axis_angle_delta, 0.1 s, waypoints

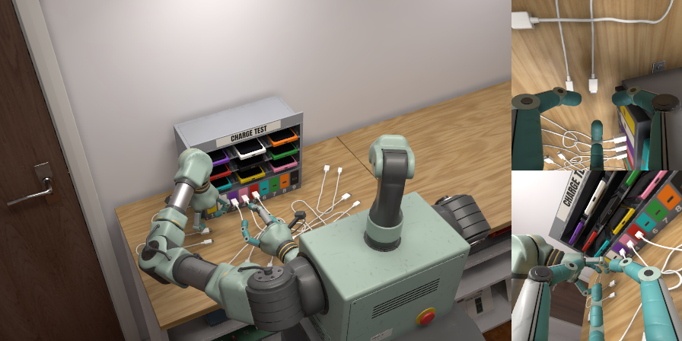R 463 78 140, 99 14 -4, -3 -7 -100, 44, tips 0 -30 147, 26 15 146, -26 15 146. L 591 175 54, 10 -8 -99, 94 33 7, 48, tips 0 32 133, 28 -16 133, -28 -16 133. Base. Camera -544 495 1253, 69 -30 -66, -42 -91 -3

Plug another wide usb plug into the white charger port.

right position: 0.0 0.0 0.0; gripper: 4.4; thumb: 0.0 0.0 0.0; index: 0.0 0.0 0.0; middle: 0.0 0.0 0.0
left position: 0.0 -0.2 -2.8; gripper: 3.9; thumb: 0.0 -0.5 0.0; index: -0.4 0.2 0.0; middle: 0.4 0.2 0.0
base: 0.0 0.0 0.0
